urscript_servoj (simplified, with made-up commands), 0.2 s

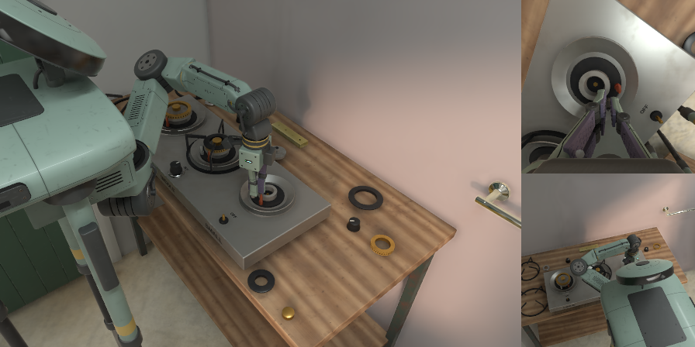R joints -53 108 66 133 -120 -94 -25, 517 -103 102, 0 0 -100, -86 -50 0, 6. Torso joints 609. Base. Camera 25 -737 840, 47 59 -65, 79 -62 1
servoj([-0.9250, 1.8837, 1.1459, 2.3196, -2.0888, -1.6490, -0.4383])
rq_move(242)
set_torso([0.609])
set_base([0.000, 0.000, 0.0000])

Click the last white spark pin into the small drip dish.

servoj([-0.9250, 1.8820, 1.1475, 2.3202, -2.0867, -1.6481, -0.4389])
rq_move(255)
